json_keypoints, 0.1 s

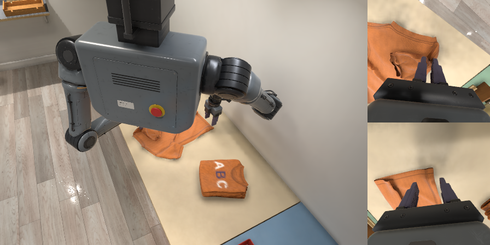R 427 -193 880, 2 3 -100, -71 -70 -3, 54. L 297 179 861, 0 0 -100, 50 86 0, 16. Base. Camera -590 -229 1861, 69 13 -71, 23 -97 5
{"right": {"points": [424.6, -196.3, 1000.1, 453.2, -167.4, 881.3, 400.7, -219.0, 879.0]}, "left": {"points": [296.7, 178.7, 981.0, 305.7, 194.0, 861.0, 287.7, 163.3, 861.0]}, "base": [0.0, 0.0, 0.000]}

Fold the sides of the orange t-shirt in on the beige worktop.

{"right": {"points": [428.6, -195.9, 990.1, 456.1, -168.3, 870.8, 403.6, -219.8, 869.5]}, "left": {"points": [294.1, 181.0, 962.8, 303.4, 196.5, 842.8, 285.4, 165.8, 842.8]}, "base": [0.2, -0.1, 0.000]}
